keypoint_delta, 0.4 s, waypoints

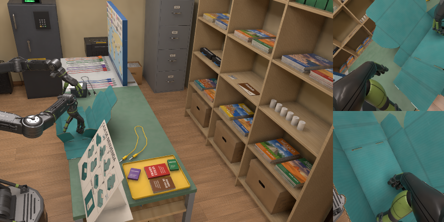R -500 1010 1359, -30 89 -36, 57 46 68, 81, tips 15 0 125, 21 96 125, 4 96 125, -12 95 122, -27 95 107. L -580 936 1672, -5 100 -1, -100 -5 0, 96, tips 15 12 123, 21 -105 125, 4 -106 125, -12 -107 121, -28 -103 103. Base. Camera 1899, 4 52 85, 100 -7 0

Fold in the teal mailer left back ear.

R502514501488488488501506500t500500500i501521494m500504499r500500500l500501500 L502501501499500500499501500t500500500i500498500m500501500r500499500l500499499 B500500500
